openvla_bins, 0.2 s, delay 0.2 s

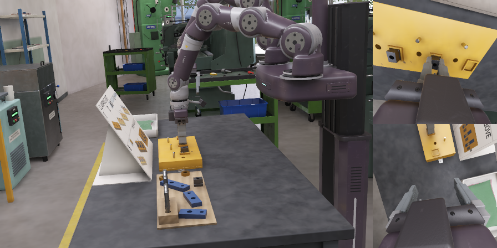R -3 -143 1844, 0 97 -26, -100 0 0, 94. L -15 58 1629, 7 97 24, -7 -23 97, 18. Base. Camera 506, -6 -97 -24

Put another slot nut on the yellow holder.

128 128 128 128 128 128 254 127 127 128 128 128 128 28 128 128 128
